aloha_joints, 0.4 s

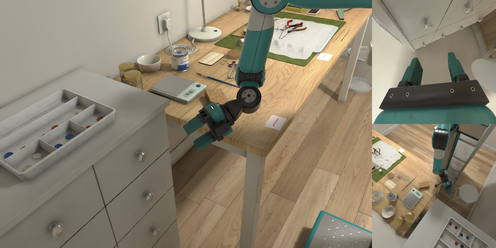R joints -25 81 100 -50 -52 37, 650 256 54, 51 76 -41, -28 -30 -91, 56. Torso joints 743. Camera 224 842 640, 49 -63 -60, -81 -58 -5
[-0.429, 1.405, 1.750, -0.880, -0.901, 0.638, 0.60, 0.743]

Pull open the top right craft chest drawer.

[-0.621, 1.471, 1.464, -0.424, -0.882, 0.889, 0.60, 0.743]
